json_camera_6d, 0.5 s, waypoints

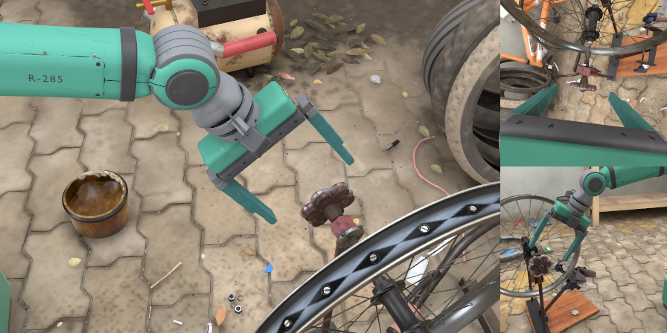R 79 26 786, 56 49 66, -76 62 19, 128. Camera 1075, 0 -66 -76
{"arm": {"position": [0.079, 0.026, 0.786], "rotation": [0.316, 0.615, -0.723, -0.765, 0.616, 0.189], "gripper": 0.128}}

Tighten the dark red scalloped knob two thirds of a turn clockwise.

{"arm": {"position": [0.118, 0.058, 0.830], "rotation": [0.369, 0.578, -0.728, -0.877, 0.476, -0.066], "gripper": 0.107}}
